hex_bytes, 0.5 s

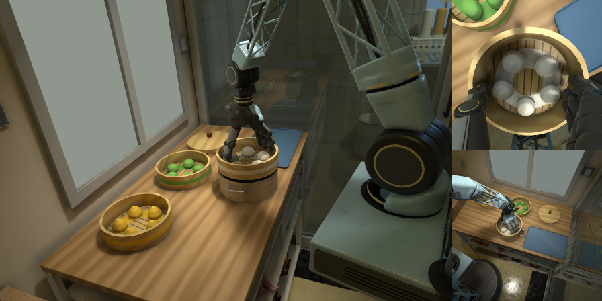R 32 504 986, 0 100 0, 82 0 57, 150, tips 0 -88 178, 30 90 177, 0 85 178, -30 89 177. Camera 654, -4 45 89, 100 8 0

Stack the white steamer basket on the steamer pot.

7FF7EE87F800800800000800800800800800800800800800800800800
